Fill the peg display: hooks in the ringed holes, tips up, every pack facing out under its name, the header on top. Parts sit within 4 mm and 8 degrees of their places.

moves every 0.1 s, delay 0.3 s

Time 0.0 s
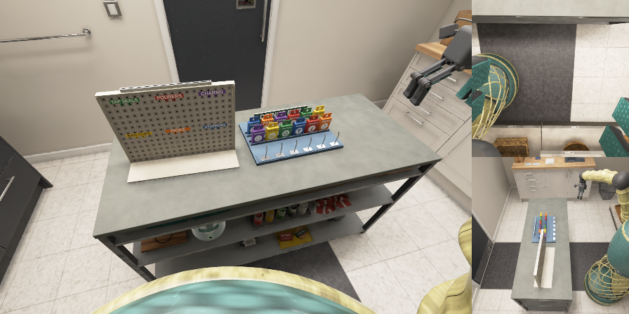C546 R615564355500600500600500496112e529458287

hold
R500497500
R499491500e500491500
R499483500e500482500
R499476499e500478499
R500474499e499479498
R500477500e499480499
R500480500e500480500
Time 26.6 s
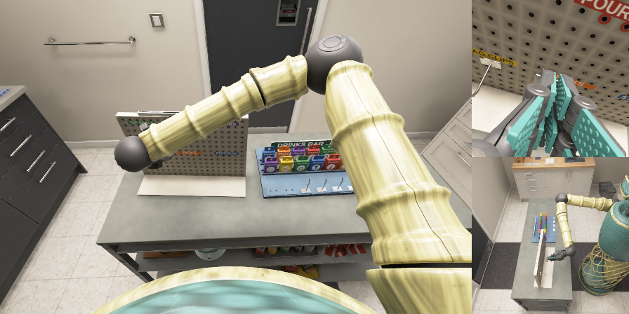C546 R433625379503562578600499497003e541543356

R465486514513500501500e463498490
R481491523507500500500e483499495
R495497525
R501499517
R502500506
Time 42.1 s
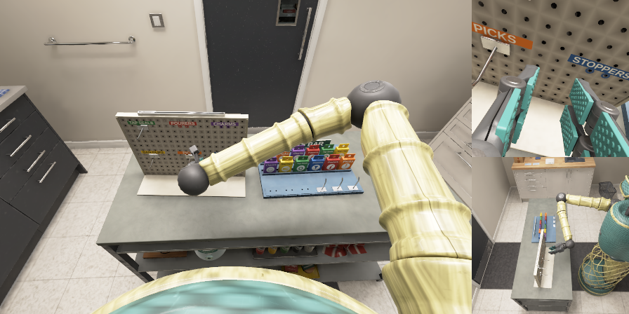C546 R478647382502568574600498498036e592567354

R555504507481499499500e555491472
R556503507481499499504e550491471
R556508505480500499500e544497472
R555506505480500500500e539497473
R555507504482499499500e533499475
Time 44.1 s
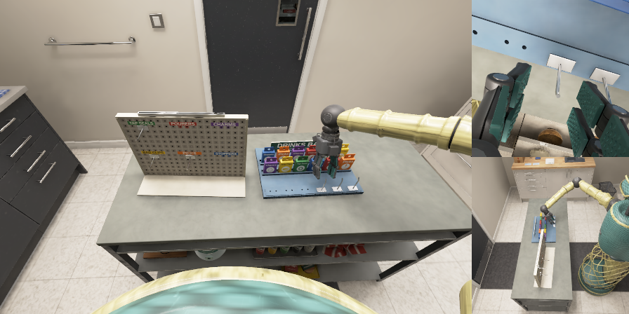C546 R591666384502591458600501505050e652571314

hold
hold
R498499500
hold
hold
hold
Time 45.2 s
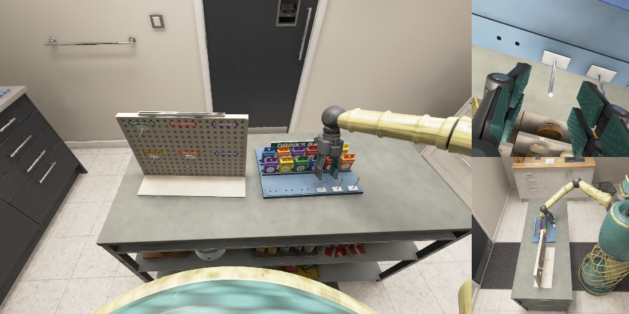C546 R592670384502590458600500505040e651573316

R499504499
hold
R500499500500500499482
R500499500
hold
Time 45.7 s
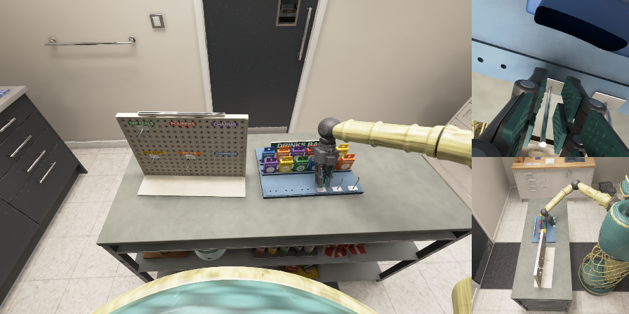C546 R592680384502591458600500505018e650576317

hold
hold
hold
R498484500
R494469500501501500500e505490495
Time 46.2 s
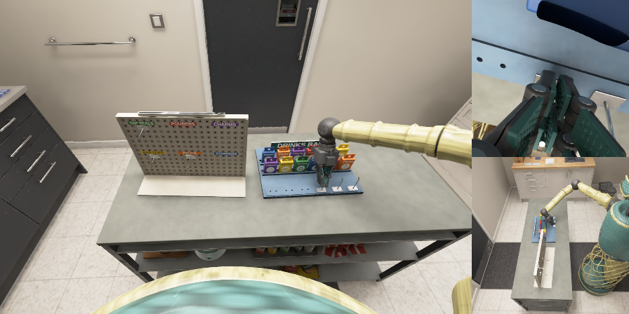C546 R592679384503591458600500505003e650576317

R480467500506501501500
R464474499511500501500
R453479500514500500500
R448482500515501500500
R446483499516501501500
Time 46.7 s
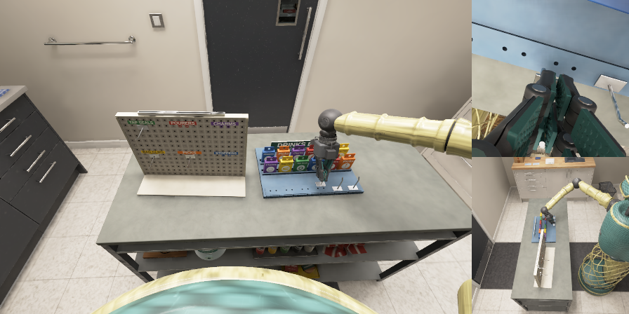C546 R584667384502594466600499505003e652570315

R447483498516501501500e491493509
R448482498515501501500e489494511
R448482498514500501500e486492514
R448482498515500501500e483490516
R447481497515501501500e478489519
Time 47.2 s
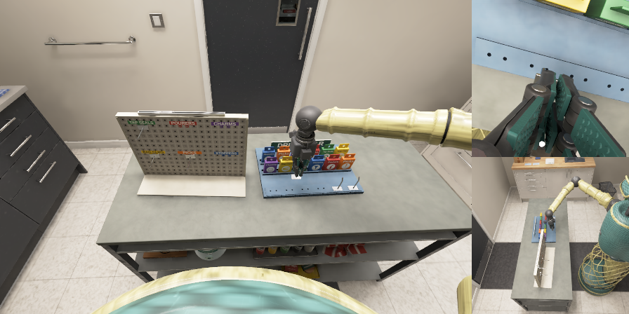C546 R558658384502600492600498503003e649565318

R447481497514501501500e477490520
R448481497515500501500e472492522
R449481497516500500500e469490523
R449481497518501500500e466490524
R448480496519501501500e463490524
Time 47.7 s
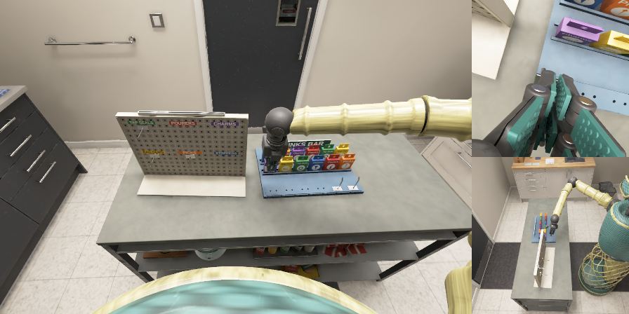C546 R530648383502598520600498501003e638560328

R448480496519500501500e457493525
R449480496518500500500e454493525
R449480496518501500500e448493525
R449479495518501501500e446493522
R449479495517500501500e443493520
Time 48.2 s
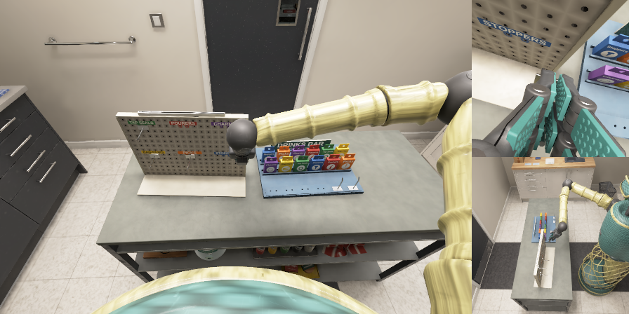C546 R499637381502584554600498499003e613554344

R449479495517500500500e440492518
R448479495518500500500e435490515
R449480494517501500500e437494512
R450478495517501500500e436492508
R457481503515500500500e447492504
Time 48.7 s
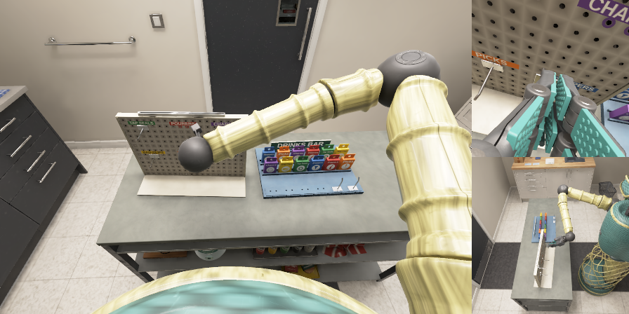C546 R473626379502565576600499498003e588551354

R467486512512500501500
R481491521507500501500
R494497524
R501500516
hold
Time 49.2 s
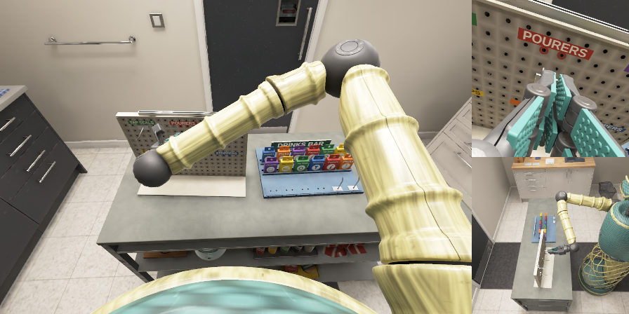C546 R450616383504542591600500496003e557546357

hold
hold
hold
hold
R501500500
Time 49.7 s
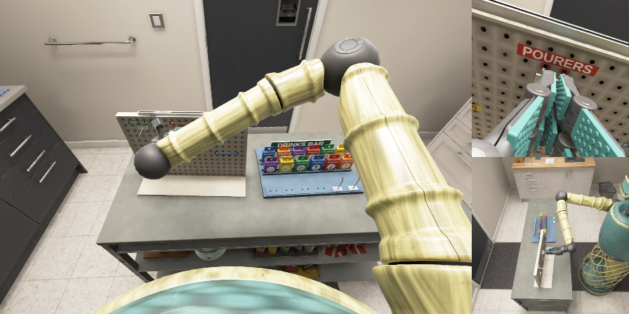C546 R450616387503542591600500496003e558546357

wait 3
R500500500
R500500502
R500500503
R500500503
R500500503
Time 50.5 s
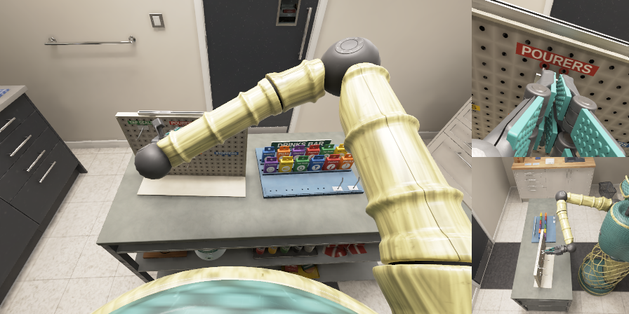C546 R451616387503542591600500496003e558546357

hold
R500500502
hold
R500499502
R500499502
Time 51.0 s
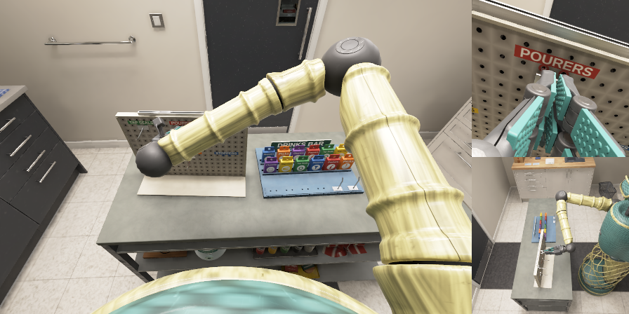C546 R451617388503542591600500496003e558546357

R500500503
R500500504e503504501
R500500504
R500500505
R500500504
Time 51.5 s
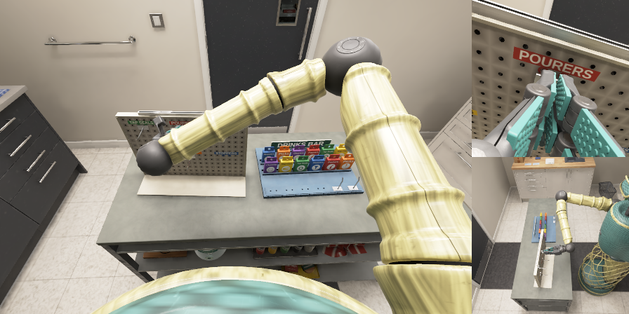C546 R451617390503542591600500496003e559546357

R500500503
R500500502
R500500502
R500500502499500500516
hold
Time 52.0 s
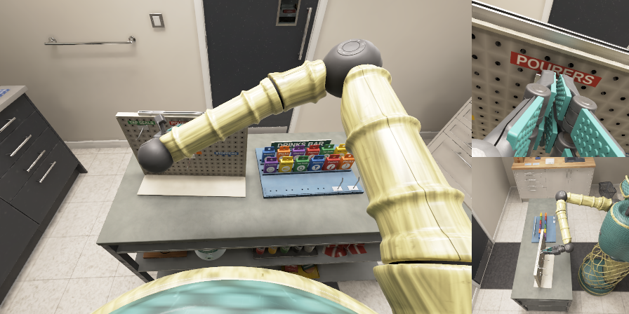C546 R451617392503542591600500496003e559547357

hold
hold
hold
hold
hold
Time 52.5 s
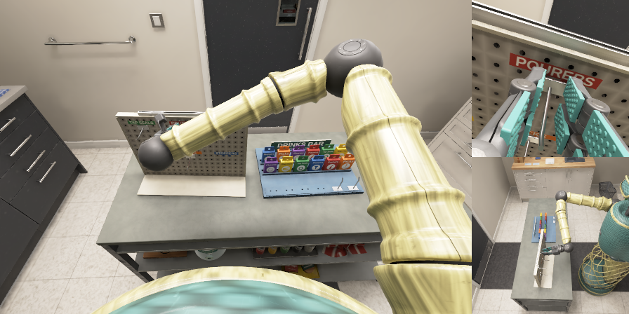C546 R451617393503543590600500496022e559547357

R500493485
R501486470
R505483462499500500500e502491498
R514486464497500500506e512493498
R531498482491500499500e534497497
R546509501487500499510e556503495
R554516510485500500500e566506491
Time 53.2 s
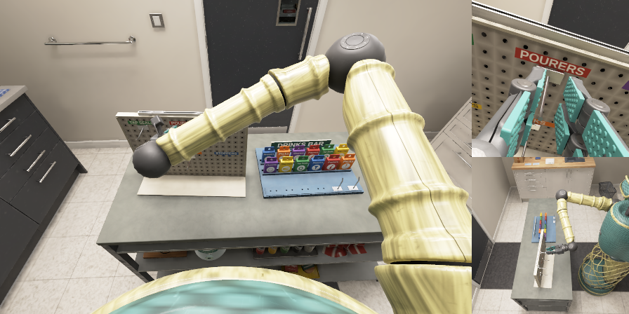C546 R453611380503544590600500497022e561543357

R555517510485500500504e568509488
R552516508485499500500e565509484
R551517507486499500504e562506480
R552517508486500499500e560506478
R554517507486500499504e556510476
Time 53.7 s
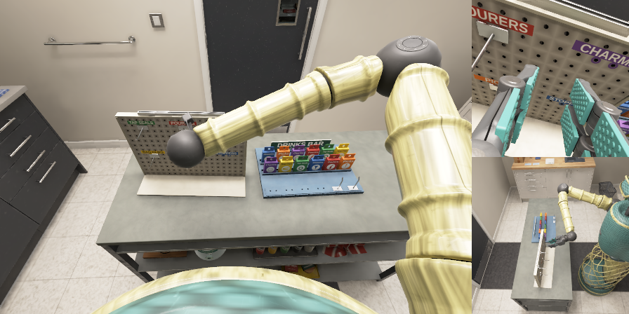C546 R475616380503562578600499497037e587545352

R553517506486500500500e553510474
R552519505486500500504e551507472
R552518505486499500500e545508471
R552518504486499499500e542508471
R552519503486500499500e537507472
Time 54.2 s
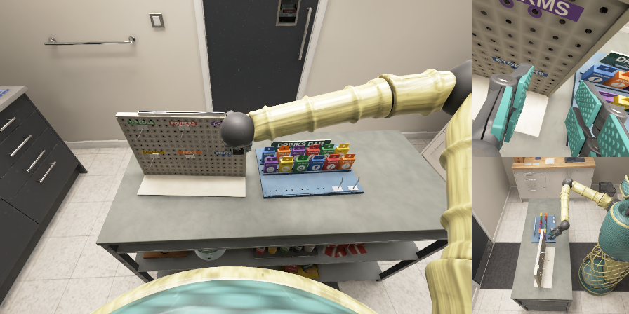C546 R504626384502580560600498499046e619550340

R552519503484500500500e534507472
R552519503483499500500e530510474
R552519502483499499500e527510476
R552519501484500499500e523509478
R552519501484500499500e517509482
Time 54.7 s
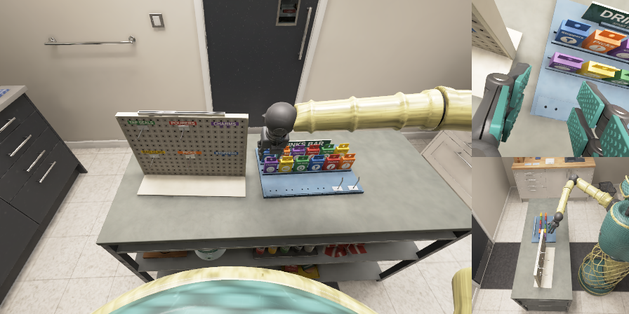C546 R533636386501593536600498501050e642554324

R552519501484499499500e515509484
R551519500484499499500e512510487
R552520500484500499500e510509489
R551520500484500499500e507510493
R552520499484499499500e505511495
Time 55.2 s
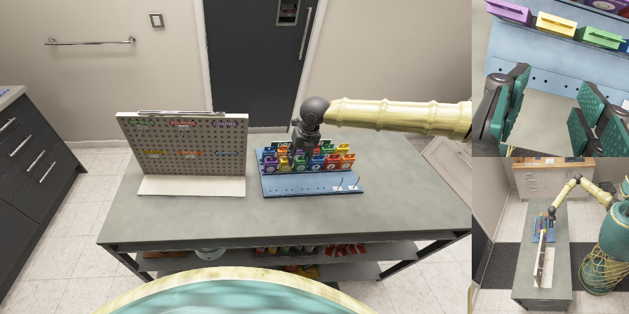C546 R565648386501600503600499503050e655561310

R551520498485499499500
R551520498485499499500
R550518499486500498500
R540516499489500498500
R528511499492499499500
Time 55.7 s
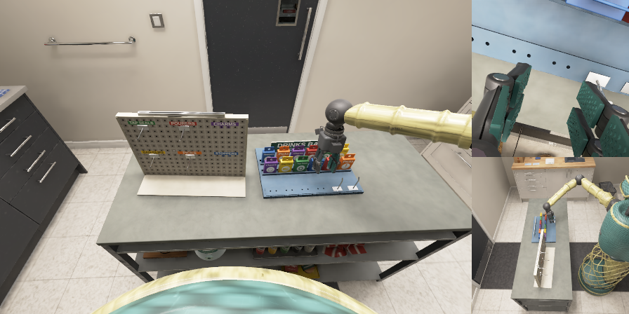C546 R593659386501596473600500505050e658566307

R513505499495499499500
R503501500
hold
hold
hold
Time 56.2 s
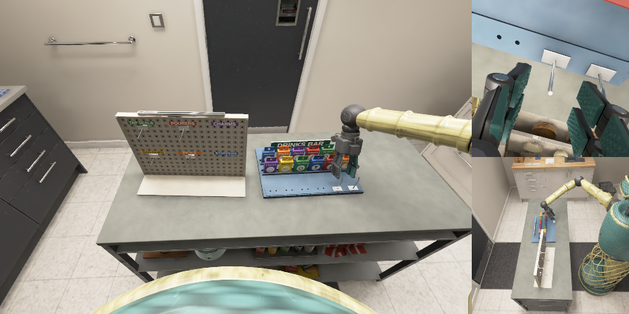C546 R609666385502590457600501505050e656569309

hold
R499499500
R498499500
hold
hold
hold
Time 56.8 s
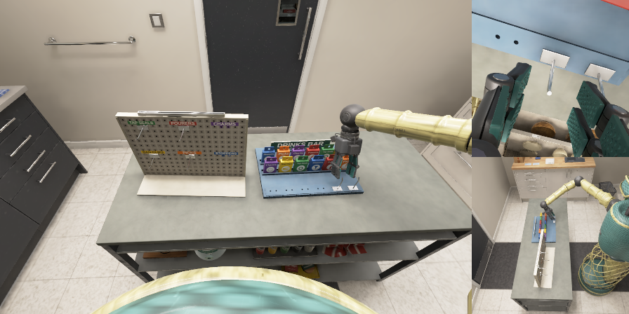C546 R609666385502590458600500506050e656569309

R500514499501500500482
R500528499501501500468
R500532499
R500526500
R500514499
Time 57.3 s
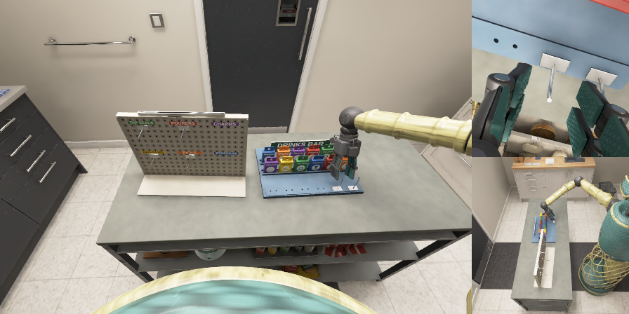C546 R609670385502591458600500506042e656570309

R499503499
hold
R499499500500500500482
R499500500
hold
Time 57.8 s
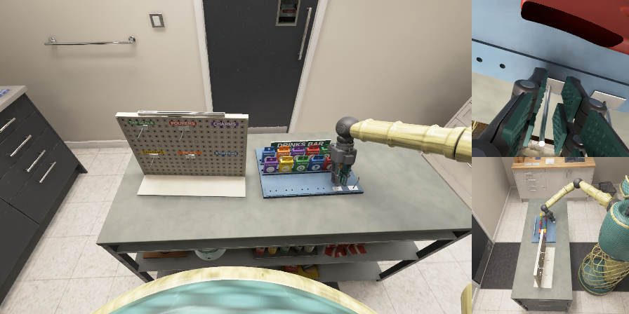C546 R609679385502591458600500505018e655574311

hold
hold
hold
R499485500e504496495
R495472500501500500500e506490492
R482474502506500500500e506490492
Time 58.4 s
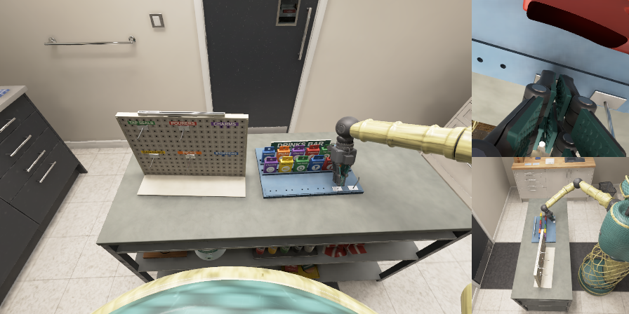C546 R609679385502591458600500505003e655574311

R468484504511500500500
R457493505515500500500
R451497506518501501500
R449499504518501501500
R448499502518501501500
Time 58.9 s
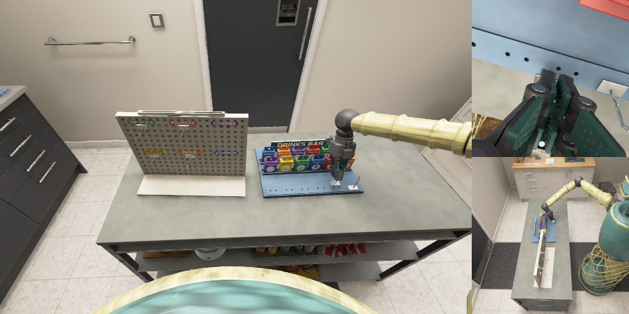C546 R602669386502594466600499505003e657570309

R447498501519501501500e495500506
R447497500519501501500e495501507
R448496499518501501500e490502512
R448496499518500501500e487502515
R449497497519500501500e487505515
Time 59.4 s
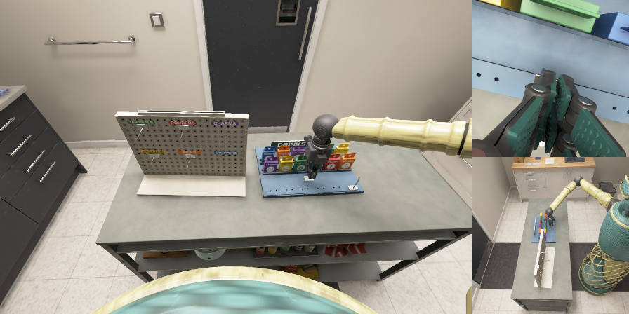C546 R572668388502600503600498502003e654568312

R450493497519501501500e485505517
R452493495518501501500e481507520
R452494493518500501500e479512522
R453492493519500501500
R454494492519501500500
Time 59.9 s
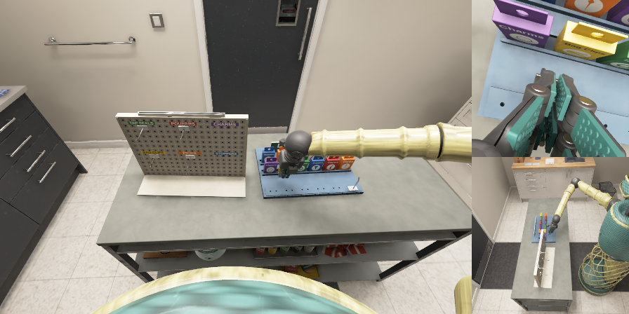C546 R545665387502593536600498500003e646570322

R454492491518501500500e467516527
R453491490518501500500e463522527
R453491489518501500500e457522528
R453490489519501500500e451519529
R453489488519500500500e447519527
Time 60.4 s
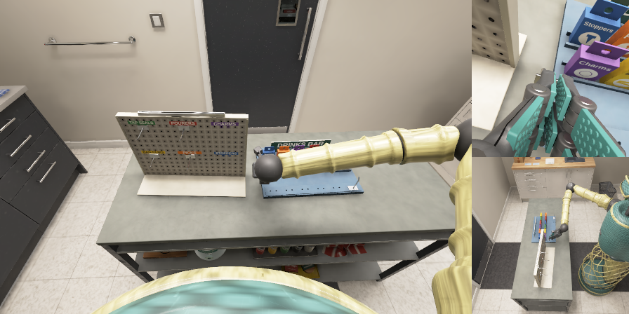C546 R519662383502576566600499498003e629579336

R454489488518500500500e447516525
R462491497515501500500e454514519
R471493509512501500500e465509513
R484497518
R495499521
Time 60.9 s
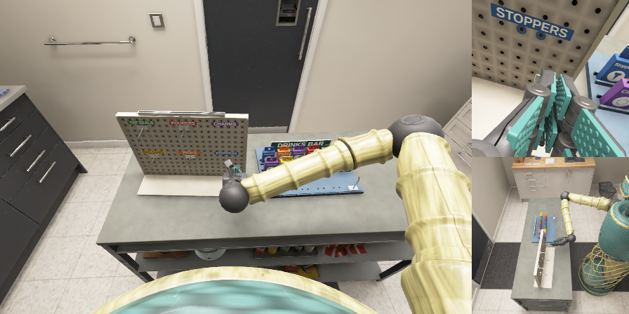C546 R494656378503549587600500497003e602588350

R501499514
hold
R500500500
R499500500501500500500
hold
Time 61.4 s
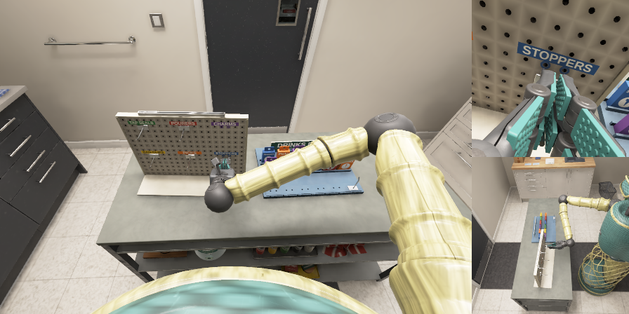C546 R488655385504543590600500496003e598587351

hold
hold
hold
R500500499
hold
hold
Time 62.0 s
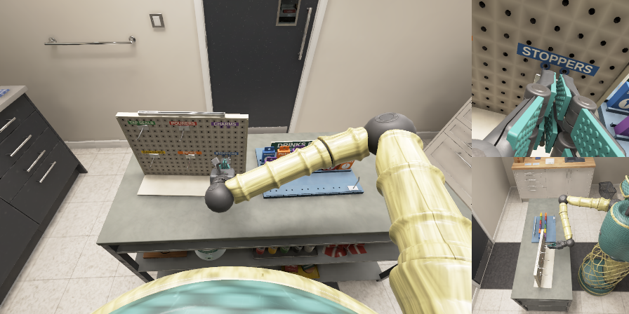C546 R489655385503542591600500496003e598587351

hold
R500500501
R501500503
R501500504
R500500503
R500500503
hold
R500500502
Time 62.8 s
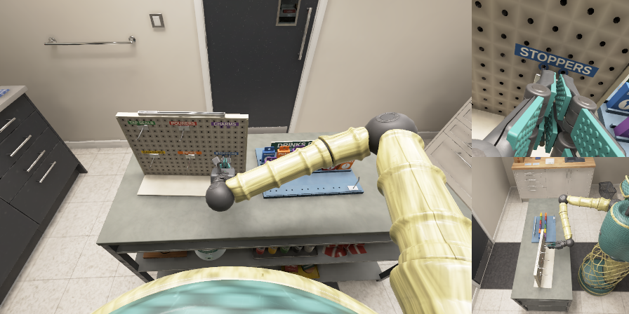C546 R489655387504542591600500496003e598587351

R499499502
R499499502
R500500502
R500500503
R500500504
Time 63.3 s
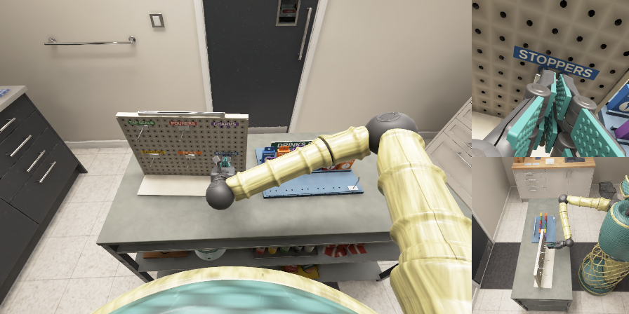C546 R489655388503542591600500496003e598587351

R500500504
R500499505
R500499504
R500500504
R500500503
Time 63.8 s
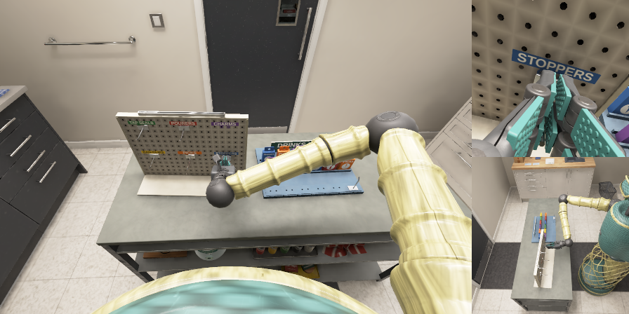C546 R489655390503542591600500496003e598586351

Re503503499
R500500501500500500516
R500500501
hold
hold
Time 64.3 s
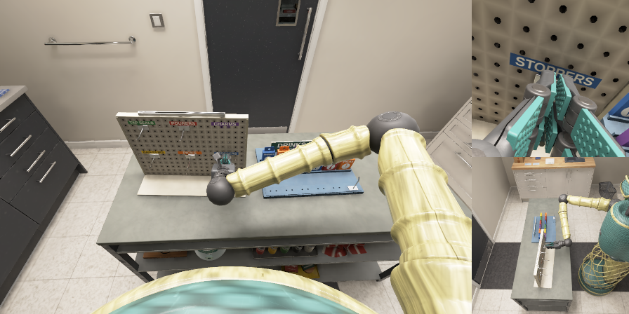C546 R489655391503542591600500496004e599587351

hold
hold
R499493485
R500486471
R505481463498500500500e505496498
R513481465496500500505
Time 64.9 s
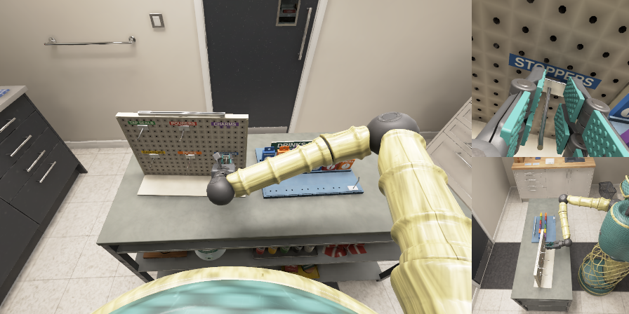C546 R489655391503542591600500496022e599587351

R529488484491500500500
R544496504485500499507e554481477
R552500513482500499500e562481469
R554501514482499500504e562479464
R554501513482499500500e557478463
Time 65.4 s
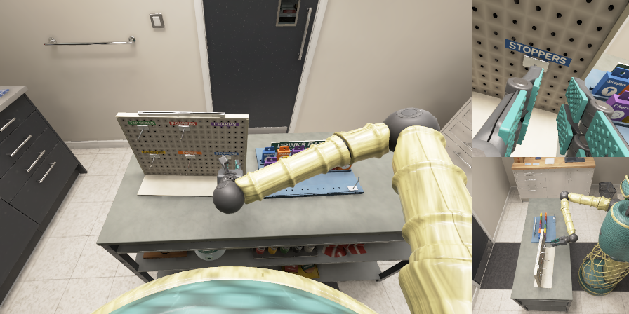C546 R501647378503554584600499497032e613580345

R553502512482500500504
R554503511481500500500
R554503510481499499505e540485463
R554504509481499499500e533490466
R554505507481499500504e527489469
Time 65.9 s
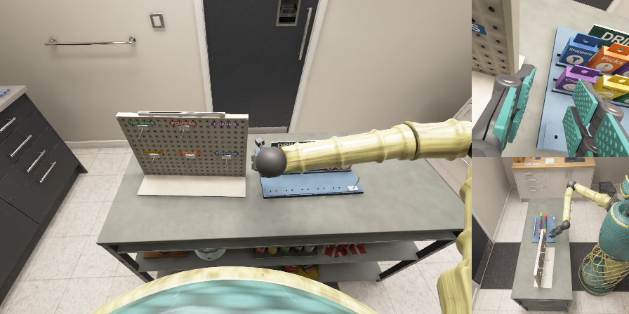C546 R527648384502577564600499498040e637571329

R554506506481499500500e523490472
R553507505481500499500e520496476
R554508505481500499500e516500480
R554508504482499499500e512500483
R555509502483499499500e511502485
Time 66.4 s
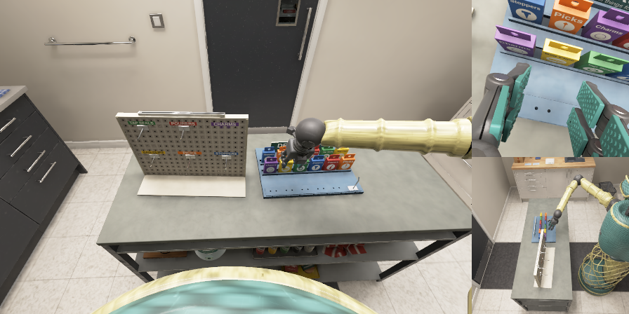C546 R560652388501595530600499501050e657564308

R553509501483499499500
R553509500483500499500
R553512499483500499500
R553511499483499499500
R553513497483499498500e499509502
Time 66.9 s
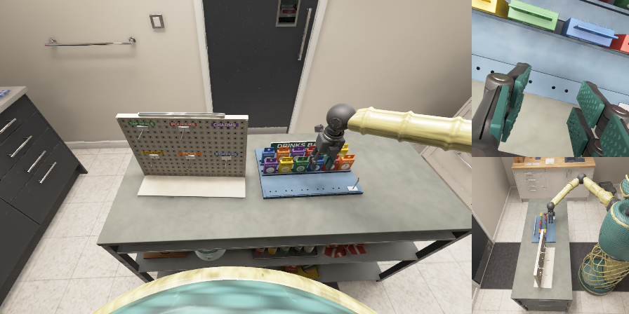C546 R587657389501600501600499503050e661565301

R553514495483499498500
R551514494484499499500
R541510496487499499500
R529508496490499498500
R514504498
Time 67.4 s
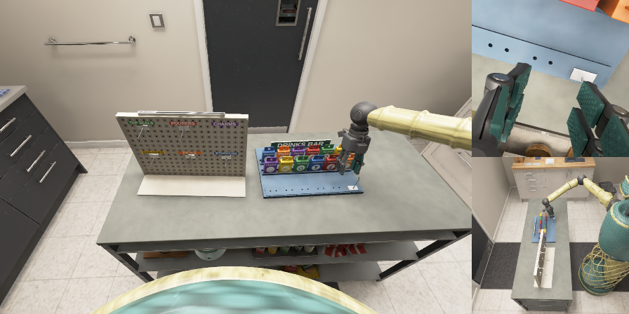C546 R619663387500594467600501505050e662568301

R503501499498500498500
hold
hold
hold
hold
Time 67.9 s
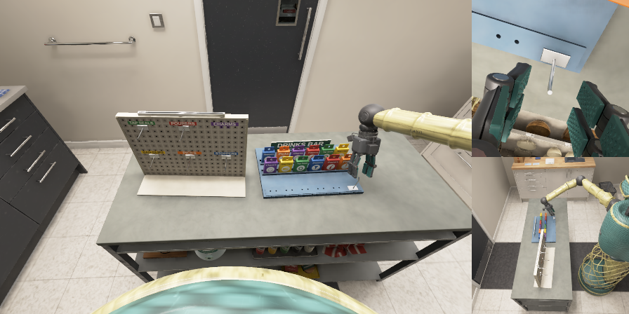C546 R627666386502590457600500505050e660570303

R499499501
hold
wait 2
R499514499501500500482
R499529499501500500468
R500532499
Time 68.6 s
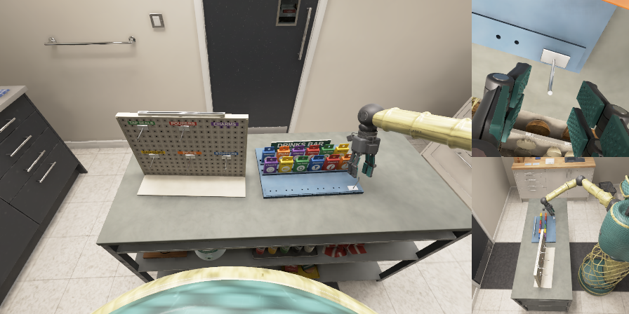C546 R627666386502590457600500505050e660570304

R500526500
R499514500
hold
R499499499
R499499499501500500482
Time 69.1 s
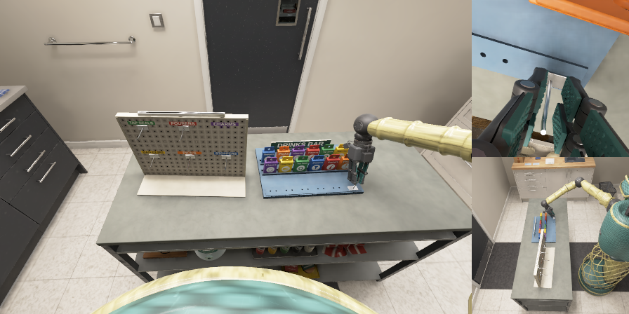C546 R627679386502591458600500505018e658575306

hold
hold
hold
hold
hold
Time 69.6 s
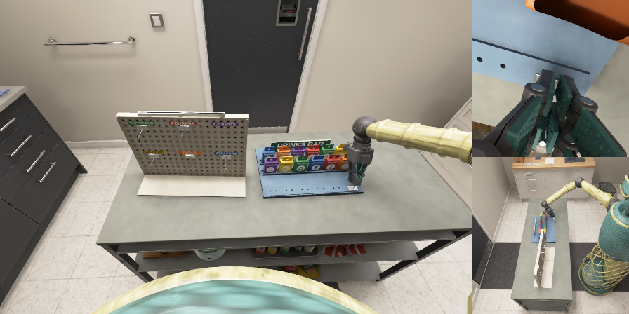C546 R627679386502591459600500505003e659575306

R499484500
R495469500
R481467499505500500500
R465473499511500500500e510490485
R455478498514500501500
R451481498515501501500
